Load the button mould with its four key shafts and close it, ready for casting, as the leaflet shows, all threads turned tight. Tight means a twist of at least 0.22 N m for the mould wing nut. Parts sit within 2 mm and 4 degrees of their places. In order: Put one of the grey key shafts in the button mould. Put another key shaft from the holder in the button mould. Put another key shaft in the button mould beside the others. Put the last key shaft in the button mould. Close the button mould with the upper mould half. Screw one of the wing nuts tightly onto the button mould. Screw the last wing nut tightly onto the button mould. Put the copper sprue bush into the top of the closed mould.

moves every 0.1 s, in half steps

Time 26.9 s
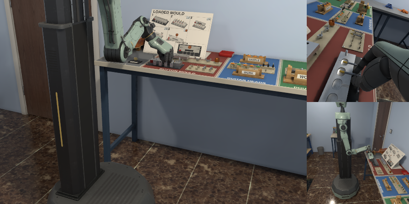C524 R520633703515594531584505446003t519541648i521571650m508554576r487551567e457597618

Rt500498500i500502500m500499506r500498505
Ri499502500
Ri499503500m500499503
Rm500500501
hold
R501498498i499503501
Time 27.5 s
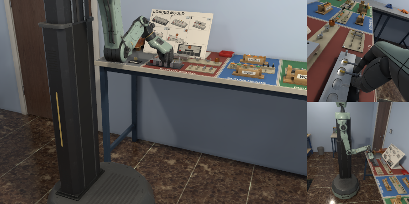C524 R520633703515594531584505447004t519539648i521572649m508553581r487549572e457597618

R501484498
R505466497i499503501
R525458492i500501500m500500502r500500502
R547462485i500499500m500499504r500499504
R573478476500500503500i500499500m500500506r500499506
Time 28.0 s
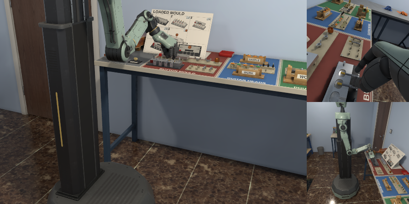C524 R527624700514594531584505447005t519539648i521574650m508552584r487549575e459596619

R591492470m500499504
R598498465t500499501m500500503r500500503
R597498467m499500502r500500502
R598498468
R595500468500500500500
